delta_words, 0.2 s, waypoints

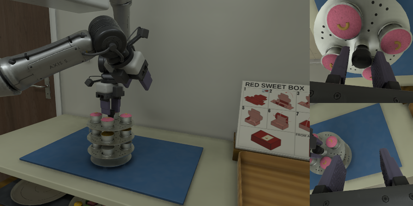R -48 82 616, 35 66 66, 88 0 -47, 58. L -159 212 773, 0 100 0, 58 0 82, 39. Base. Camera 426, 1 23 97, 100 -4 0

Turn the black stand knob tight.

R right 0 L right 1 away 1 ccw 16 close 11 B500500500
